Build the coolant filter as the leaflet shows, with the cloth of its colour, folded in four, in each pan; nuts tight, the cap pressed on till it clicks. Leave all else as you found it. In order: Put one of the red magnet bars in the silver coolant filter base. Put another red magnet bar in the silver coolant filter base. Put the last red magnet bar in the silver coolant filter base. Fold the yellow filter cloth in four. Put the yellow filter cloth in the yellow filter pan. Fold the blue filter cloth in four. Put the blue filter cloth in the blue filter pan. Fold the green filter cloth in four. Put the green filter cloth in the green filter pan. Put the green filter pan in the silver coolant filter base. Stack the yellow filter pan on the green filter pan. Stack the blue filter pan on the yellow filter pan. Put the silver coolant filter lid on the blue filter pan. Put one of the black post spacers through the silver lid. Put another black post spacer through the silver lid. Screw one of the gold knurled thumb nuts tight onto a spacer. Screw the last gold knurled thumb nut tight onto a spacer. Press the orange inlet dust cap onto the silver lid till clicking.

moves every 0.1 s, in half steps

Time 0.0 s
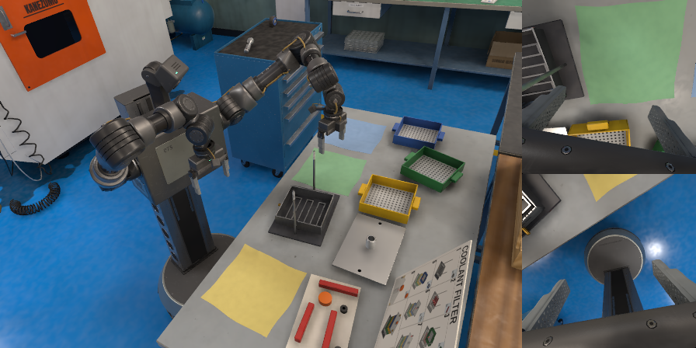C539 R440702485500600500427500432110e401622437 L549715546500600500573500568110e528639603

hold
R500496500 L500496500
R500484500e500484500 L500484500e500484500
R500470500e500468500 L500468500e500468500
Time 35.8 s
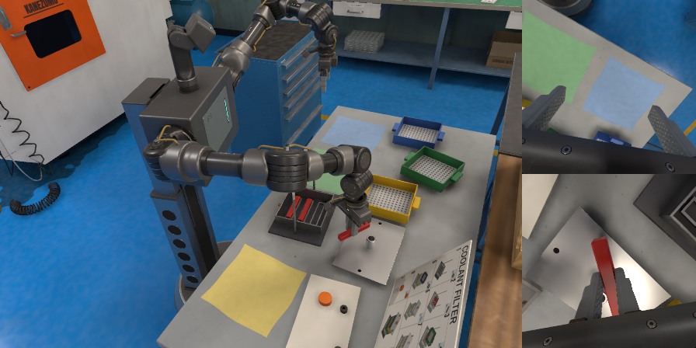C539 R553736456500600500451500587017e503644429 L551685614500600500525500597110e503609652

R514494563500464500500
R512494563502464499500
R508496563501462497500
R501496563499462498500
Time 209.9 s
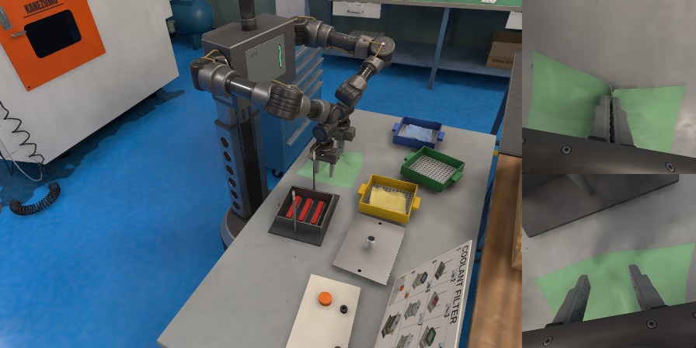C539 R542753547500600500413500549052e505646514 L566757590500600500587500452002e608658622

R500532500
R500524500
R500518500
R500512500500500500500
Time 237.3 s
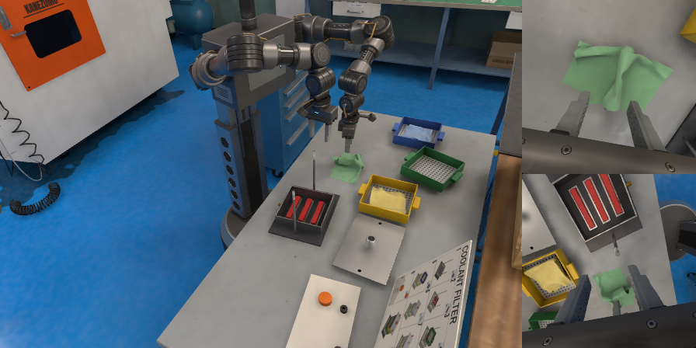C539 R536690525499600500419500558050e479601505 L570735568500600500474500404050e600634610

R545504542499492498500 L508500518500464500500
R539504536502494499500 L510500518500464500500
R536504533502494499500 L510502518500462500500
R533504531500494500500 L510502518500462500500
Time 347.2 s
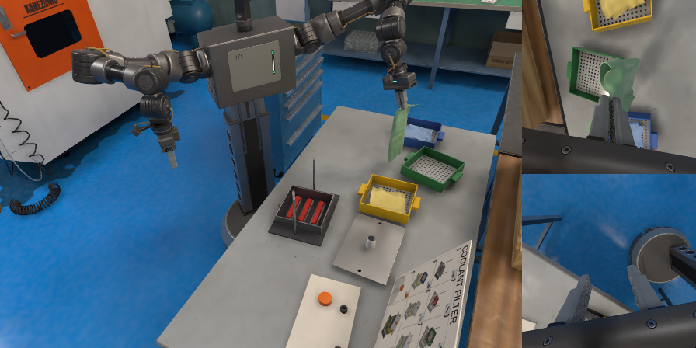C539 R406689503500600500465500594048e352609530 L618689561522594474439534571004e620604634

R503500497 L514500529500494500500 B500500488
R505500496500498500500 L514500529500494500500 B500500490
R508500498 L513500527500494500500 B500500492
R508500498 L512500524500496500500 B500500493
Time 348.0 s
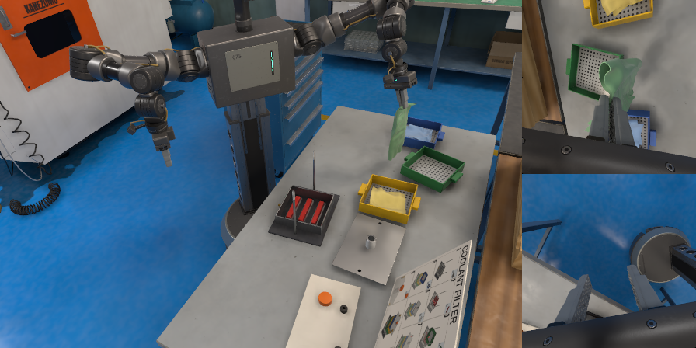C539 R401689505500600500469500595048e349608535 L619689563523594474437534570004e623609636

R507500496500498500500 L506500511
R508500498 L504500507500498500500
L504500505
R502500499 L501500504
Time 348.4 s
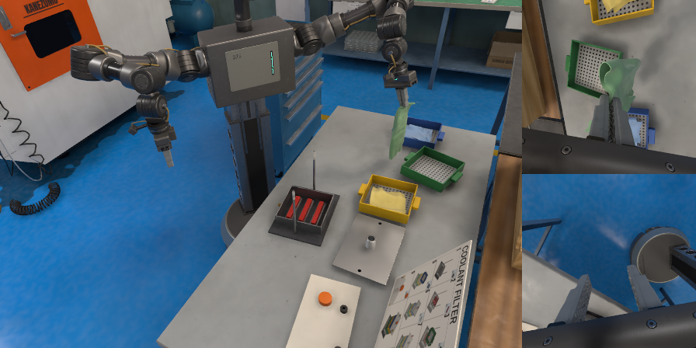C539 R403689505500600500468500595048e350608534 L620689565523594475436534569004e623610638

hold
hold
hold
hold
hold
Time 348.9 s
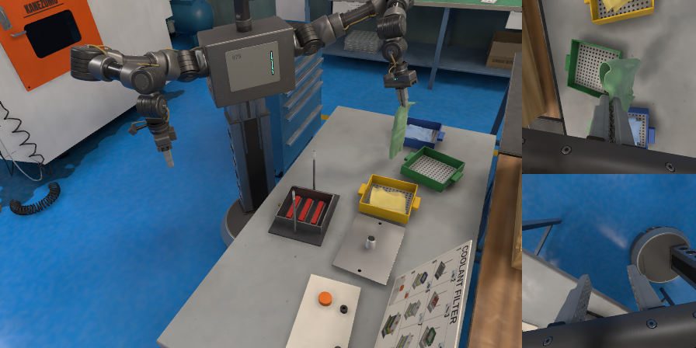C539 R403689505500600500468500595048e351608534 L620689565523594475436534569004e623610638

hold
L501498502
L508490506e505514509
L518482509e507522517
L528476510e509526520
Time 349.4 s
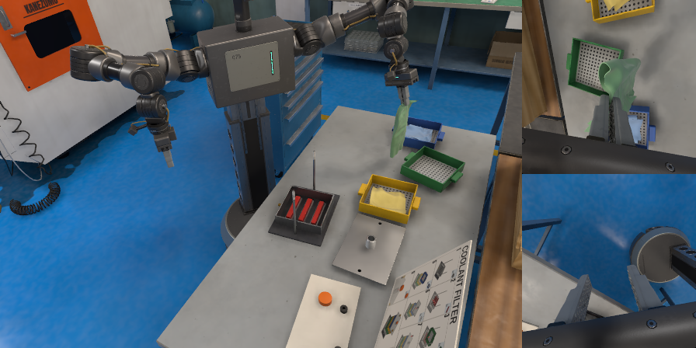C539 R403689504500600500468500595048e351608534 L621688566523594475436534569004e624613640

L532474507e507522517
L532480496
L532488481
L531496471
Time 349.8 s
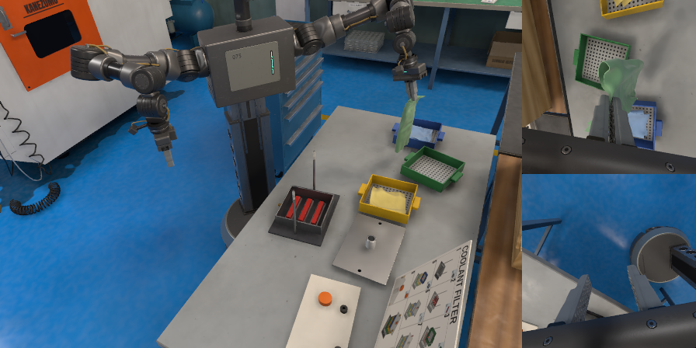C539 R403689505500600500468500595048e351608534 L628683566523594475436534569004e625615641

L528500470
L528500470
L528500470
L526502471
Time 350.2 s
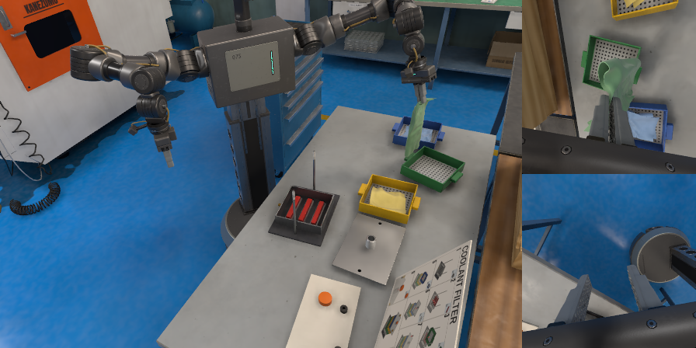C539 R403689505500600500468500595048e351608534 L634683559523594475436534569004e624613636

L526502471
L524502471
L520504477
L512512486
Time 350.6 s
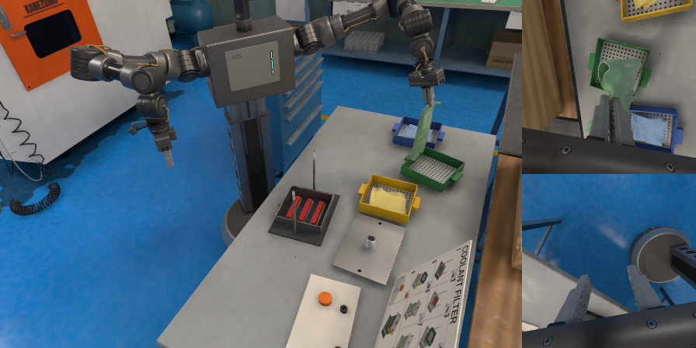C539 R403689504500600500468500595048e351608534 L639684554523594475436534569004e624612631

L506518494e504516494
L502522499e506520500
L501524502e506520500
L500522500e504514501
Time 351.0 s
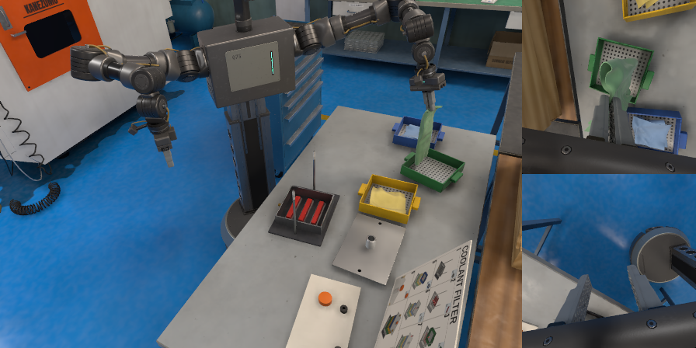C539 R403689505500600500468500595048e351608534 L640688553523594475436534569004e625615630

L500522500e506518498
L500522500e506520498
L500522500e505520496
hold
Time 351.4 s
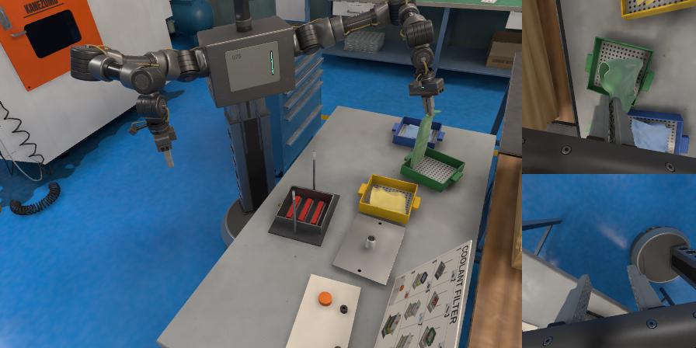C539 R403689504500600500468500595048e351608534 L640693553523594475436534569004e626619630

L501504502
hold
hold
hold
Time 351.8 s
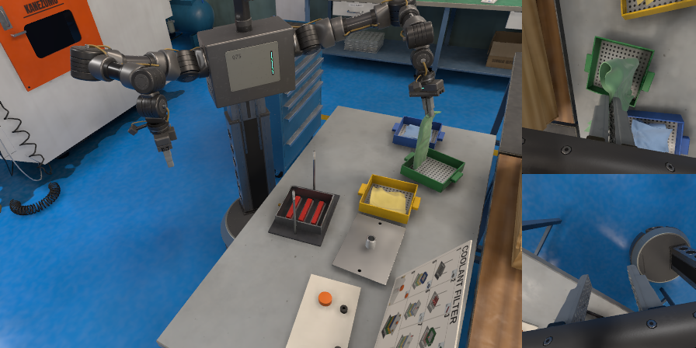C539 R403689505500600500468500595048e351608534 L640694553523594475436534569004e626620630

hold
hold
hold
hold
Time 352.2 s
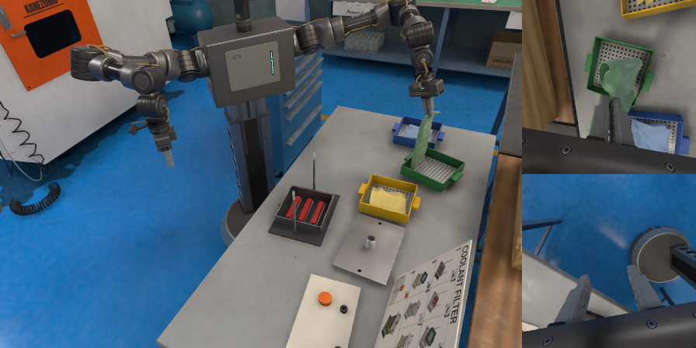C539 R403689504500600500468500595048e351608534 L640694553523594475436534569004e626620630

L503508495
L508520491
L509526489
L511524488
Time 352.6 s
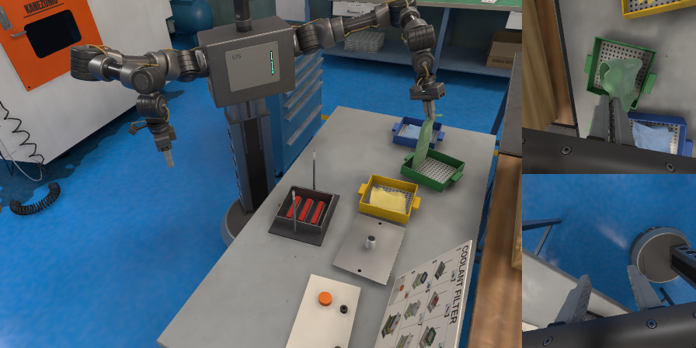C539 R403689505500600500468500595048e351608534 L641697551523594475436534569004e626621628

L513524487e503518489
L514524485e503522484
L515526482e503524482
L517524480e502522480
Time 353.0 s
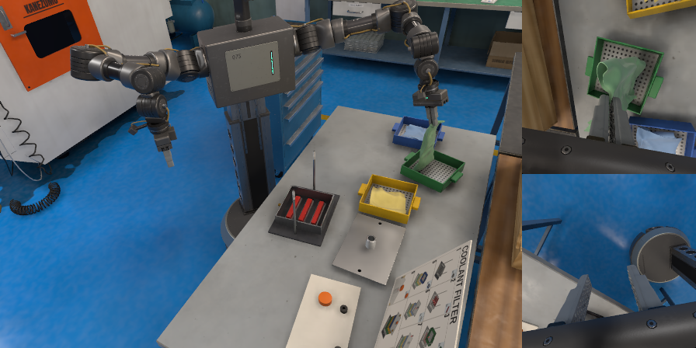C539 R403689505500600500468500595048e351608534 L644701549523594475436534569004e626625625

L517526480
L517526480
L517526482
L517526482
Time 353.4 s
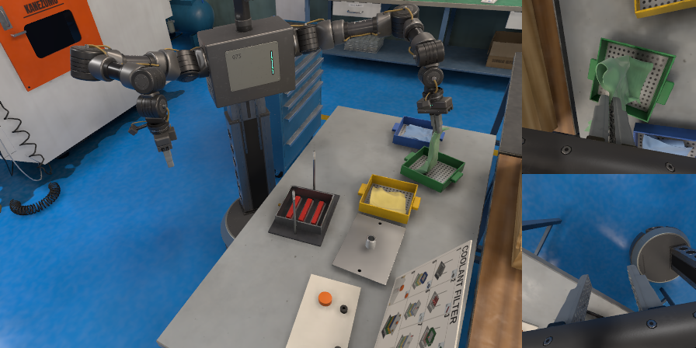C539 R403689504500600500468500595048e351608534 L648708544523594475436534569004e626628620

L517526482
L517528482
L517528482e498524482
L515526482
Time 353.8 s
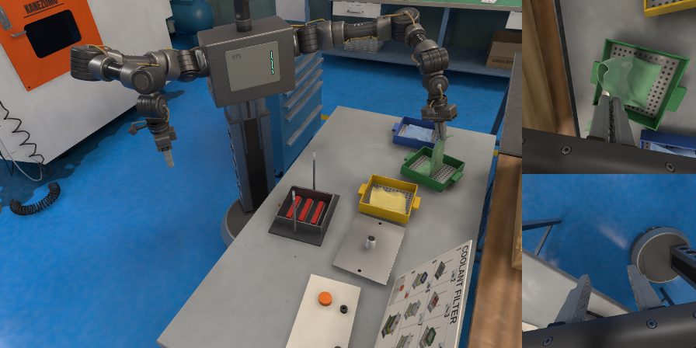C539 R403689504500600500468500595048e351608534 L651713541523594475436534569004e626631615

L515526482
L517524480
L517528482
L517526482
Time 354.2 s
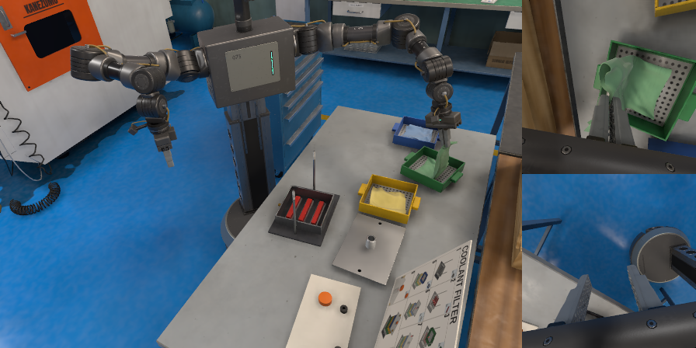C539 R403689505500600500468500595048e351608534 L655719536523594475436534569004e625635610

L516528484
L513526483
L514526485
L512524486
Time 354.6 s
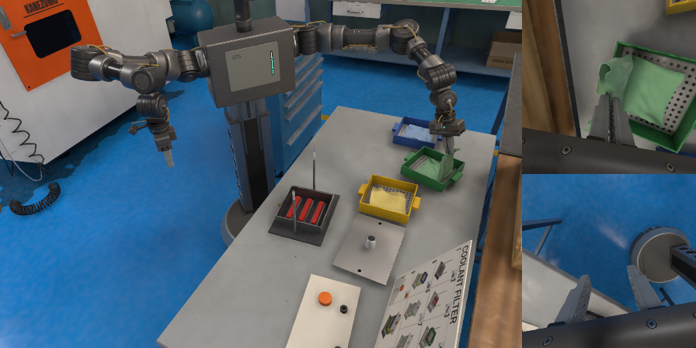C539 R403689505500600500468500595048e351608534 L658725533523594475436534569004e623638605

L511524488
L509522489
L506514494
hold
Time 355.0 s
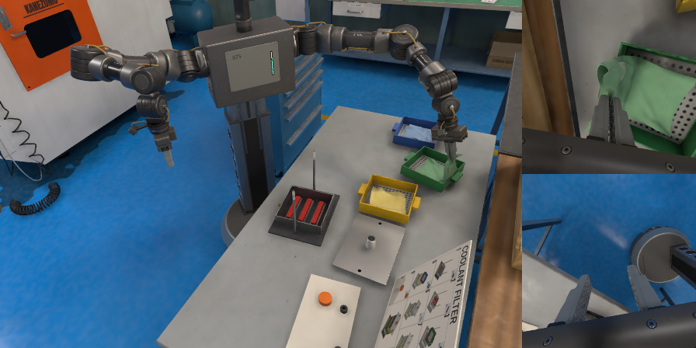C539 R403689504500600500468500595048e351608534 L660729531523594475436534569004e622641601

L500498500
hold
hold
hold
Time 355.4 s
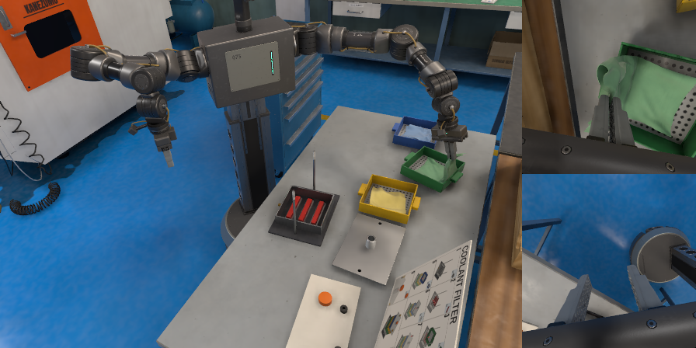C539 R403689505500600500468500595048e351608534 L660729531523594475436534569004e622641601

L497508505
L493518511499500498500
L490522516497500497500
L489520518
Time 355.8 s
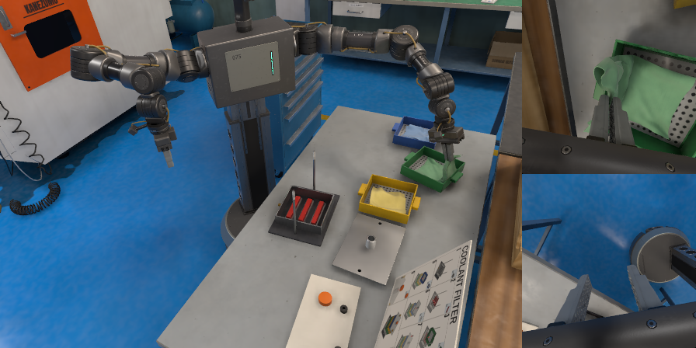C539 R403689504500600500468500595048e351608534 L659733533524593474437536569004e623642604

L485518519495500497500
L484516522494500496500
L483514524492500494500
L482512523491500492500
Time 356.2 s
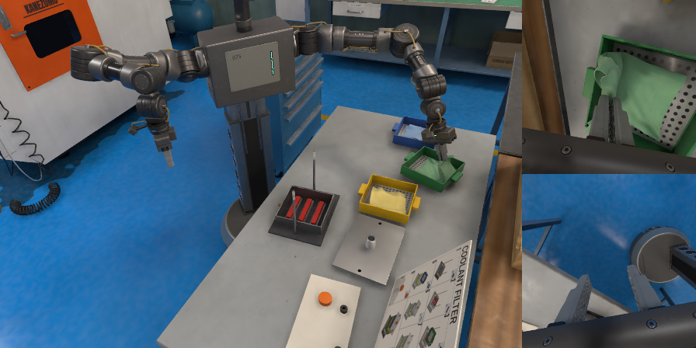C539 R403689504500600500468500595048e351608534 L656736537527592470438540567004e625644611

L482516523491500492500
L484518522494500494500
L486518521492500494500
L485518519491500492500
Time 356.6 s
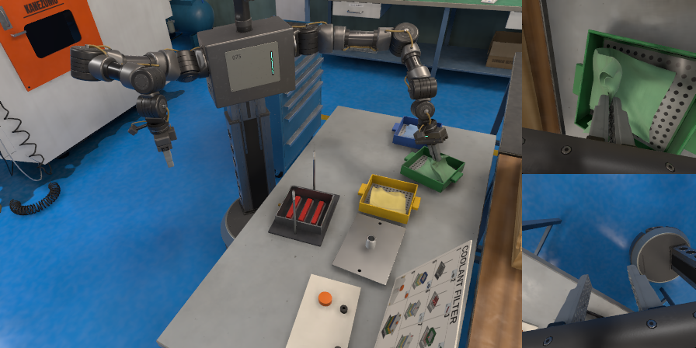C539 R403689504500600500468500595048e351608534 L653739541532588465440547565004e627646619

L485518519491500492500
L487520519491500492500
L490520516491500492500
L490520514494500494500
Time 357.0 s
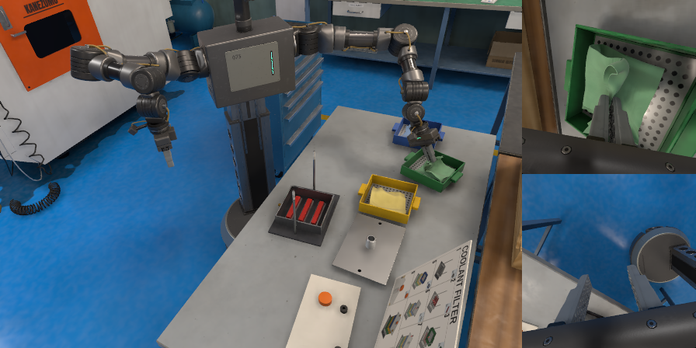C539 R403689505500600500468500595048e351608534 L650744545537583459443555561003e628648624

L491518511494500494500
L491518511494500494500
L491520511494502494500
L490520509494502496500
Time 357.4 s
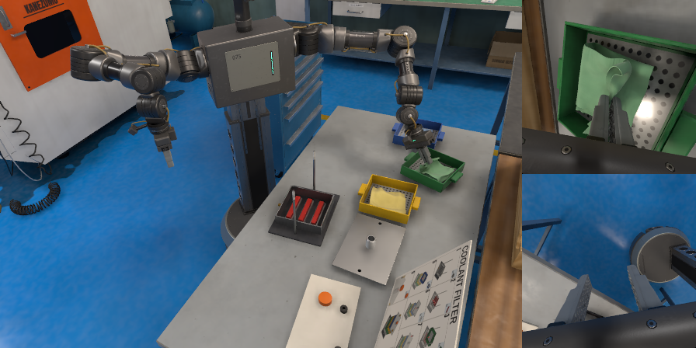C539 R403689505500600500468500595048e351608534 L648748548541580456446560559003e628651627

L494518508495500497500
L496516506497500497500
L496516506497500497500
L495514504
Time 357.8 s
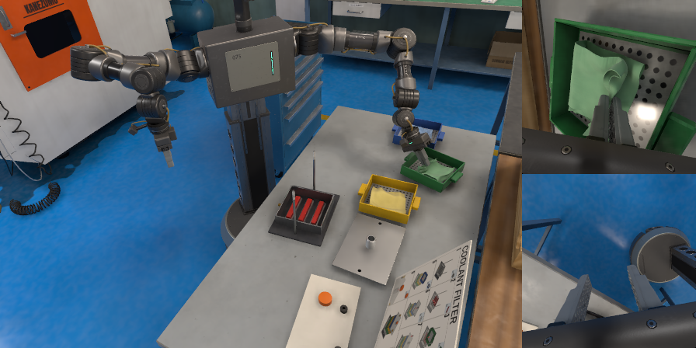C539 R403689504500600500468500595048e351608534 L647751549543578454447563557003e628653628

hold
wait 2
L500500500
L500500500500500500512
hold
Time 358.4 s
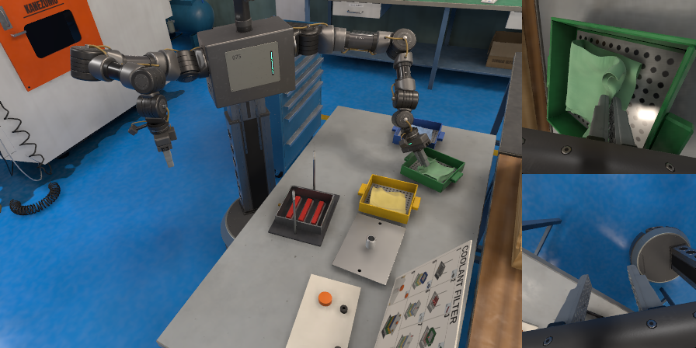C539 R403689504500600500468500595048e351608534 L647752549542578454447563557006e628654628

hold
hold
hold
hold
L497500503503500503500
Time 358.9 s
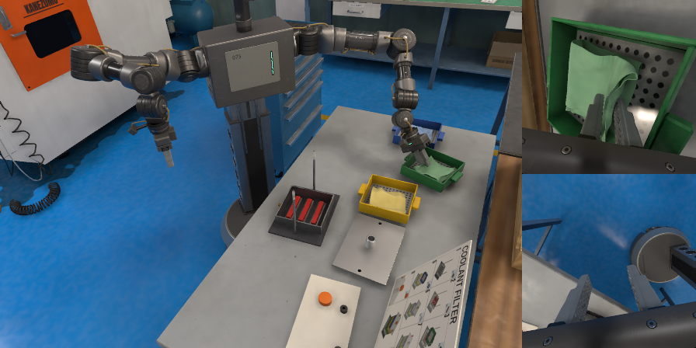C539 R403689505500600500468500595048e351608534 L647752549542578454447563557015e628654628

L494500506509500508500
L490500509514500512500
L489500512518500517500
L488500514521500520500
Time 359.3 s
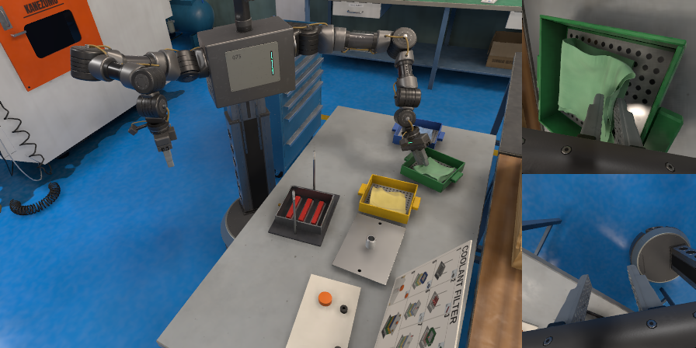C539 R403689505500600500468500595048e351608534 L645752551536585461443553563015e628652626

L488498514523500520500
L489496512523500518500
L492496509518498517500
L496498506514500512500e496488474
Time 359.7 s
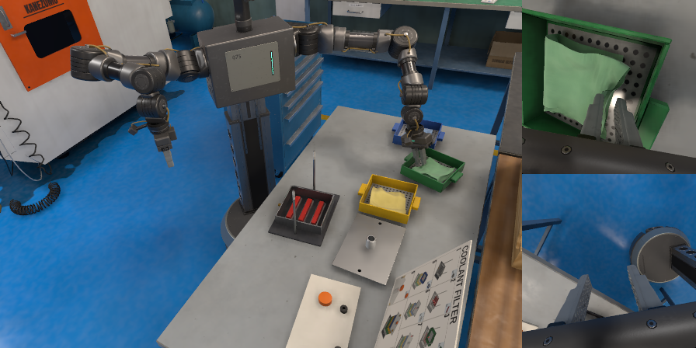C539 R403689504500600500468500595048e351608534 L643751553524594474437535569015e628650621

L497500505509500510500
L497500503506500504500
hold
L500498500
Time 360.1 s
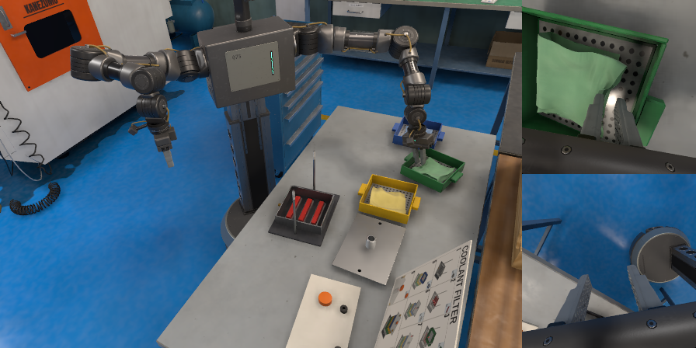C539 R403689504500600500468500595048e351608534 L642751554520596479435529570015e627648619

hold
L500498500
L500486500503500503500
L500472500509500508500
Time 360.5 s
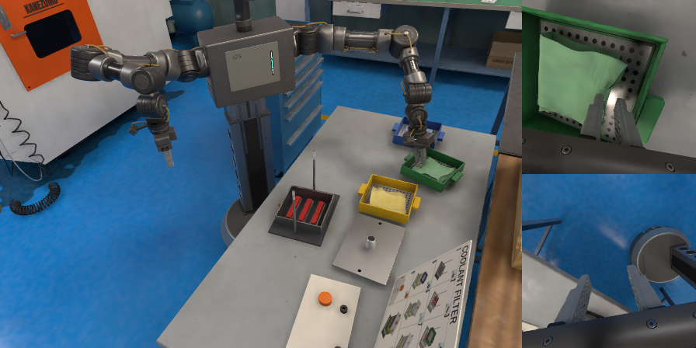C539 R403689505500600500468500595048e351608534 L642749554518596480435527571015e627648619

L498464501512500511500
L497464503513500513504
L492468507515500514500
L487474513518500515516
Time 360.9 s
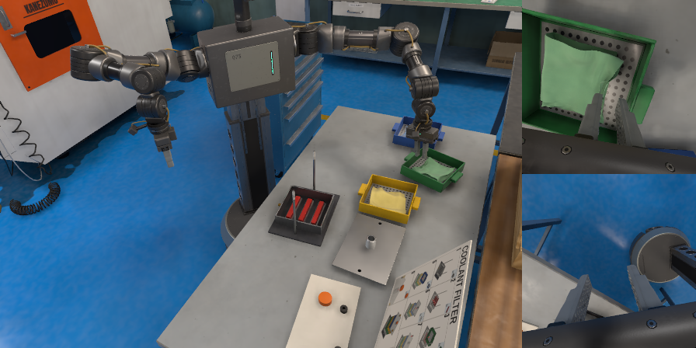C539 R403689505500600500468500595048e351608534 L641742555509599490433514573026e627644616

L478484524517500513500
L471490533514500512508
L471496535511500509500
L476498529508500506500
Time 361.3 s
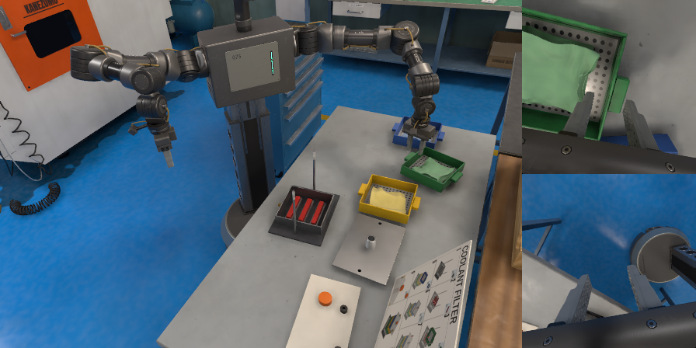C539 R403689505500600500468500595048e351608534 L636741561501600499432502574040e626642615

L486498515
hold
L500500500501500502500
hold
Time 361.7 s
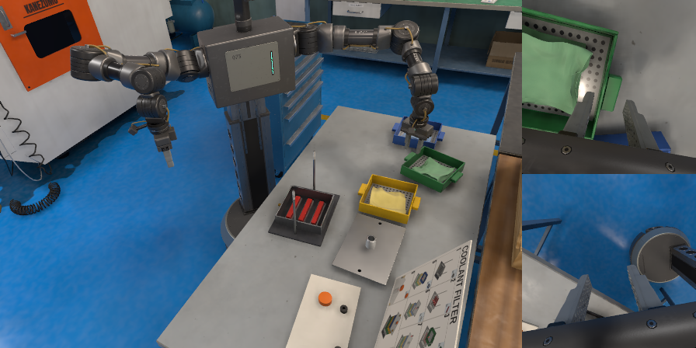C539 R403689504500600500468500595048e351608534 L635740562500600500432500574040e626642615

L500500500
L500502500
L500514500
L501528502
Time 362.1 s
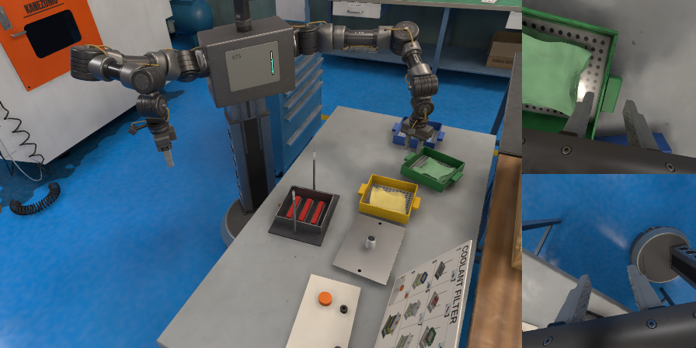C539 R403689505500600500468500595048e351608534 L635742562500600500432500574040e626643615

L501538502
L501540502
L501536502
L503530501
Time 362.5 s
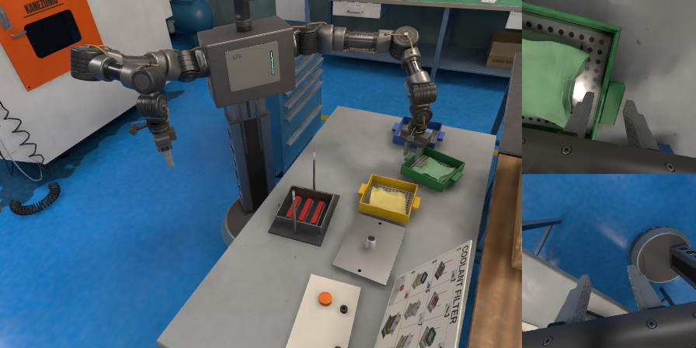C539 R403689504500600500468500595048e351608534 L635749562500600500432500574040e626647613

L501518502
hold
hold
hold
L500500500500500500460
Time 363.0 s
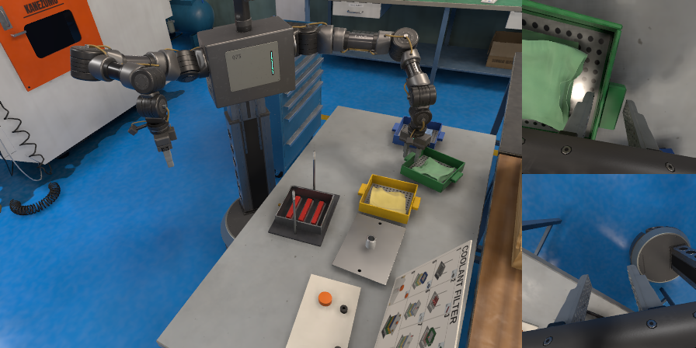C539 R403689505500600500468500595048e351608534 L635752563500600500432500574040e626648613

hold
hold
hold
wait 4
L500486500
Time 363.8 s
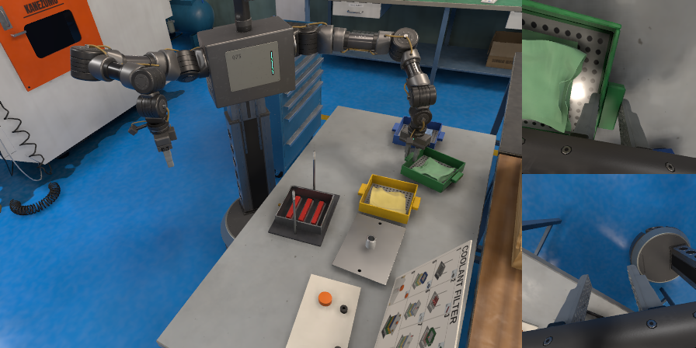C539 R403689505500600500468500595048e351608534 L635752563500600500432500574025e626648613

L500474500
L502466499
L500462500
L500462500e504476511
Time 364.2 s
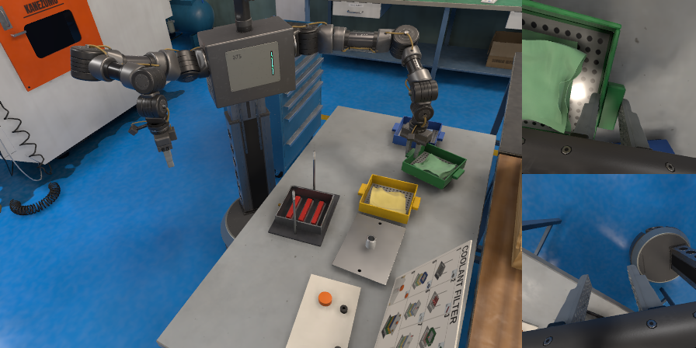C539 R403689504500600500468500595048e351608534 L635746563499600501432499574025e626645614

L500464500
L500468500
L499472498
hold
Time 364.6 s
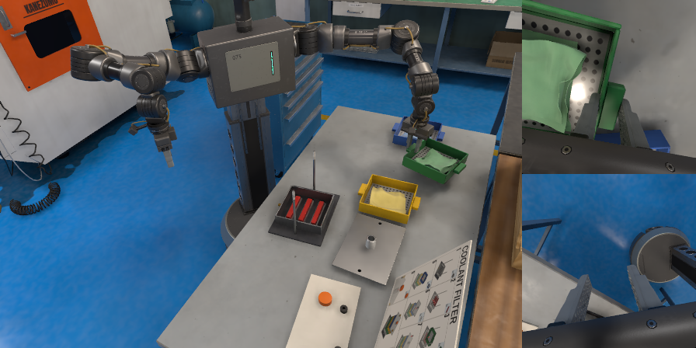C539 R403689504500600500468500595048e351608534 L635740563499600501432499574025e626641615

hold
L500498500
L500496500497500497500
hold
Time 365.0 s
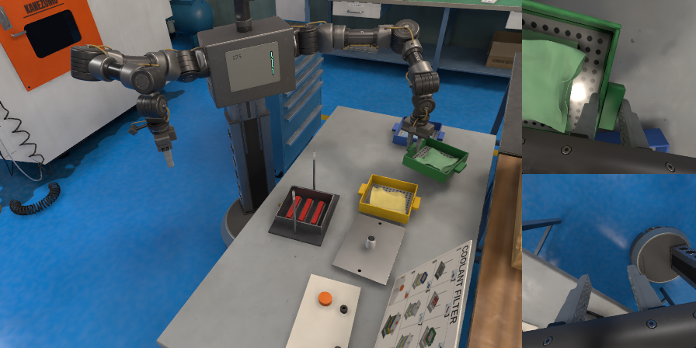C539 R403689504500600500468500595048e351608534 L635739563499600501432499574025e627641616

hold
L487492500
L474484498497498499500
L461476498497496499500
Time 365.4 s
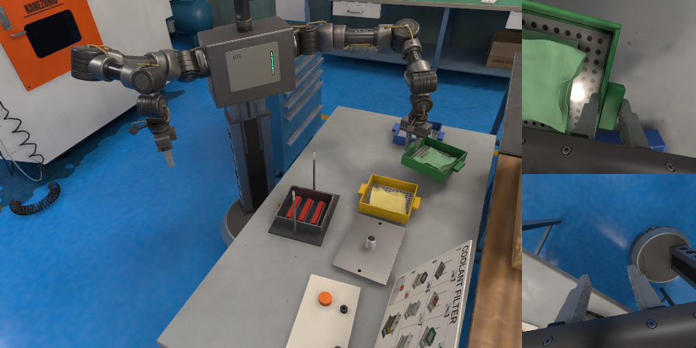C539 R403689504500600500468500595048e351608534 L633738563500600500432500574025e627641617

L453470498499494498500
L442466496499494498500
L430462493498492501500
L422458492498492501500
